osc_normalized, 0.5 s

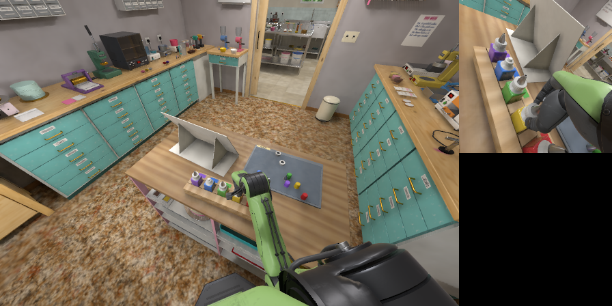R 452 -161 116, 0 0 -100, 100 -3 0, 17, tips 17 24 124, 15 68 126, 6 44 70, -10 41 62. Base. Head -17 46. Camera 127 -24 709, 66 -21 -72, -30 -95 0

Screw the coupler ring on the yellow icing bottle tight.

[0.000, 0.000, 0.000, 0.000, 0.000, 0.000, 0.70, -0.128, 0.029, 0.002, 0.115, -0.025, 0.002, 0.000, 0.000, 0.000, 0.000, 0.000, 0.000, 0.000, 0.000, 0.000, 0.000, 0.000]
